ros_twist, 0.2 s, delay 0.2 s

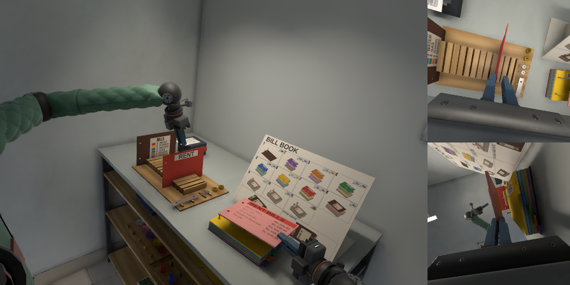R 740 -162 92, 20 98 -4, -2 -4 -100, 4. L 771 366 201, 30 -5 -95, -5 -100 4, 14. Base. Camera 139 -436 605, 67 65 -36, 72 -68 10

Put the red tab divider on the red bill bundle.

right_twist: {linear: {x: 0.001, y: 0.002, z: 0.000}, angular: {x: 0.00, y: 0.00, z: 0.00}}
right_gripper: {position: 0.000}
left_twist: {linear: {x: -0.001, y: 0.003, z: -0.002}, angular: {x: 0.00, y: 0.00, z: 0.00}}
left_gripper: {position: 0.014}
cmd_vel: {linear: {x: 0.000, y: 0.000}, angular: {z: 0.00}}
